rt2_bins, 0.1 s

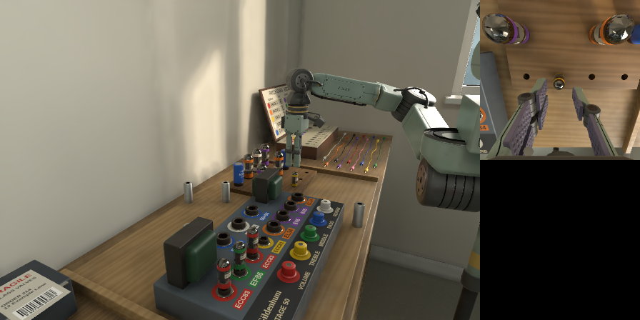R 619 -162 122, 0 0 -100, 0 -100 0, 36. Base. Camera 339 727 432, 45 -83 -32, -88 -47 -1

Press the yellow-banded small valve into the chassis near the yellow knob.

0 128 128 128 128 128 128 179 128 128 128
